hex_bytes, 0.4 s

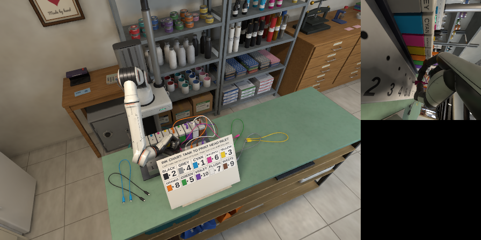R -63 1022 713, 81 58 3, 0 -6 100, 0, tips 25 53 155, 33 79 158, 9 65 89, -15 61 79, -32 59 72. Base. Camera 1960, -5 73 69, 100 7 0

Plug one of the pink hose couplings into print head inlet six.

8397F7806800800800FFF80E84B7C880B7BE7C9800800800800800800800800800800800800
